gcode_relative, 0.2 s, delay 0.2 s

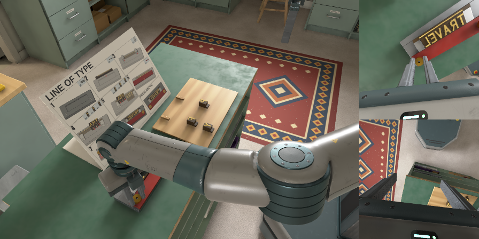R 425 -174 1095, 0 0 -100, 0 100 0, 128. L 708 523 900, 0 0 -100, -51 -86 0, 23. Camera 450 789 1604, 27 -62 -74, -93 -37 -3

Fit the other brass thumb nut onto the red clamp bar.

T2 G91 G1 X0.0 Y0.1 Z0.0 A-0.1 B0.1 C-8.0 S0.5
